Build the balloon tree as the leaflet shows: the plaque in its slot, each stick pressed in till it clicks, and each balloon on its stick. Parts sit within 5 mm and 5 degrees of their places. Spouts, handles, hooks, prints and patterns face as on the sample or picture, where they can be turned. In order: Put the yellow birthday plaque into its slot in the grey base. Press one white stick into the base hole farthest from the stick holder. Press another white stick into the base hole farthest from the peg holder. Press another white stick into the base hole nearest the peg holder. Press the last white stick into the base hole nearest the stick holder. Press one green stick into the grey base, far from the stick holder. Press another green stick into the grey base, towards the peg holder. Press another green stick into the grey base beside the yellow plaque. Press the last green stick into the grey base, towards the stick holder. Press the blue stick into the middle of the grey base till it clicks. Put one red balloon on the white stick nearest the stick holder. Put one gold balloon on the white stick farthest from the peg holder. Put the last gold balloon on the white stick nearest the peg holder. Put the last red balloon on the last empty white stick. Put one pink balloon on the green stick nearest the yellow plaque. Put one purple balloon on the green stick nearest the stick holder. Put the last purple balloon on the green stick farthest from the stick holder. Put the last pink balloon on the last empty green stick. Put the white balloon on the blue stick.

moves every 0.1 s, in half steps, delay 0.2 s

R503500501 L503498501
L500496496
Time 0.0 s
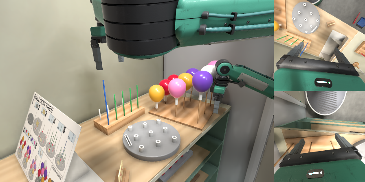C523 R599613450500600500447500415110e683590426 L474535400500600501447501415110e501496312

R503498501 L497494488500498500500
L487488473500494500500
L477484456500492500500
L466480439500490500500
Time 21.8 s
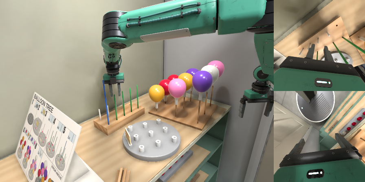C523 R632612426500600500400500500110e699576364 L462603478500600500600500503033e484508396

hold
L503498499
hold
hold
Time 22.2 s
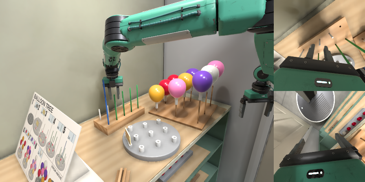C523 R632612426500600500400500500110e699576364 L461605478500600500600500503033e485509397

hold
L503504499
L504514498
L505526499
L505536499
L505540499
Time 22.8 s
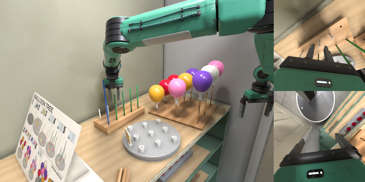C523 R632612426500600500400500500110e699576364 L462608478500600500600500503033e486511398

L504536500
L503526499
L504514498
L504506498
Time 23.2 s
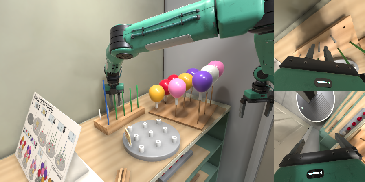C523 R632612426500600500400500500110e699576364 L462617478500600500600500503033e488516400

hold
hold
L503496499500500500467
hold
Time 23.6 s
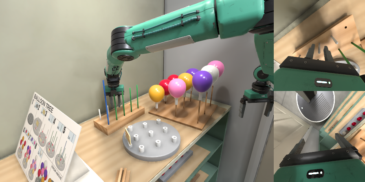C523 R632612426500600500400500500110e699576364 L462618478500600500600500503033e488517400

hold
hold
hold
hold
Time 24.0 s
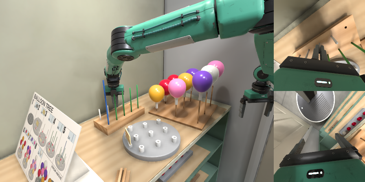C523 R632612426500600500400500500110e699576364 L462618478500600500600500503006e488517400

L503490499
L503482499
L503468499
L503458499
L505442499
L506430497
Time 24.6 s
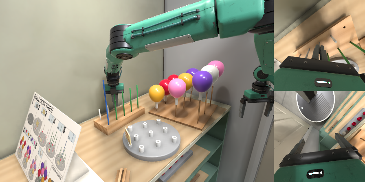C523 R632612426500600500400500500110e699576364 L462613478500600500600500503006e487513399

L511420493
L514412487e480444470
L520406481e480438466
L525404480
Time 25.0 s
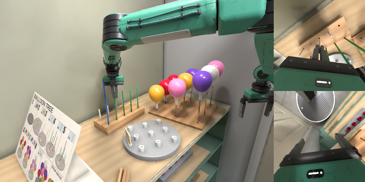C523 R632612426500600500400500500110e699576364 L463598477500600500600500503006e482502392

L529402477
L530402476
L533410471
L540420466
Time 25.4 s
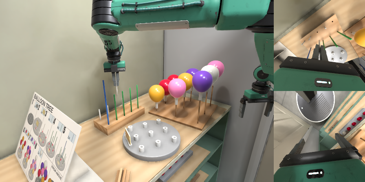C523 R632613426500600500400500500110e699576364 L468577472499600500600501503006e478490383

L546442460
L552468454
L560498447e493492457
L566520441e493500459
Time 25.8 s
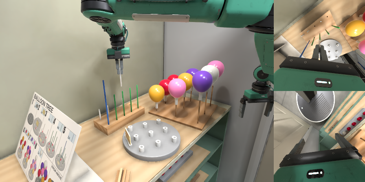C523 R632612426500600500400500500110e699576364 L477562464499600500600501503006e475484372

L570538439e493510459
L569548440e494516462
L569552440e495518465
L569552440e496520475
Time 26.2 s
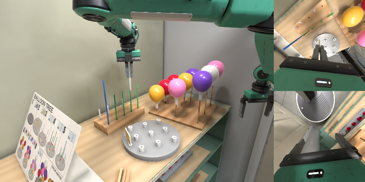C523 R632613426500600500400500500110e699576364 L492569449499600500600501503006e474485363

Re498496499 L567552439e498520476
L568554438e498518480
Re497508501 L568554438
L569550440
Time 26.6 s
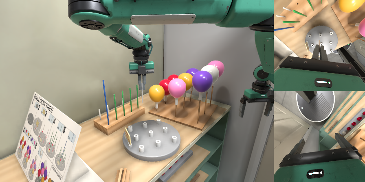C523 R632613426500600500400500500110e699575364 L505580438500600500600500503006e473490357

L570554439e500526496
L566550441
L566550441
L562548443
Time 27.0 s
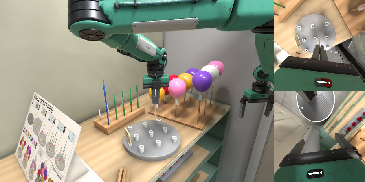C523 R632612426500600500400500500110e699576364 L520592424500600500600500503006e473496356

L555540453
L542532462e504540493
L528520475e503532490
L518510485
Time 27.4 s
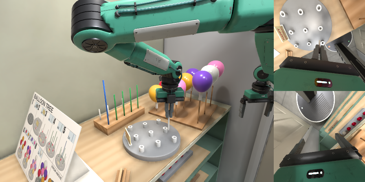C523 R632612426500600500400500500110e699576364 L532602413500600500600500503006e474504356

L509504492
L506502497
hold
hold
